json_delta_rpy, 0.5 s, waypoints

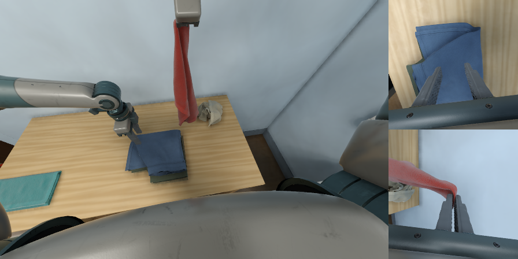R 588 -50 1383, 77 -2 -63, 63 -2 77, 6. L 466 209 981, 0 0 -100, 100 1 0, 50. Base. Head -9 57. Camera 125 -9 1525, 53 -8 -84, -15 -99 0

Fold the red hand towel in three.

{"right": {"position": {"x": -12.6, "y": -8.3, "z": 34.1}, "rotation": {"roll": -0.5, "pitch": -4.4, "yaw": 1.4}, "grip": 0.06}, "left": {"position": {"x": 0.0, "y": 0.0, "z": 0.1}}}
